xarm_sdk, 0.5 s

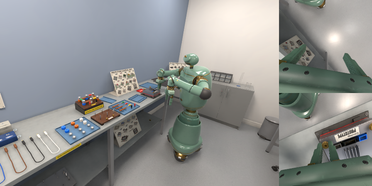R 419 -131 87, 0 0 -100, 77 63 0, 18. L 433 331 123, 1 0 -100, -1 100 0, 110. Base. Camera 817 1422 627, -9 -93 -37, -100 7 7
right.set_servo_cartesian([418.7, -131.0, 87.1, 179.9, 0.0, 129.3])
right.set_gripper_position(142)
left.set_servo_cartesian([432.9, 330.8, 123.0, -179.9, 0.3, -179.7])
left.set_gripper_position(850)
base.move(0.0, 0.0, 0.0)

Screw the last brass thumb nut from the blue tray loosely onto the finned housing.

right.set_servo_cartesian([418.7, -130.8, 81.5, 180.0, 0.0, 106.1])
right.set_gripper_position(0)
left.set_servo_cartesian([432.9, 330.7, 123.0, -179.9, 0.3, -179.7])
base.move(-0.1, -0.1, 0.0)
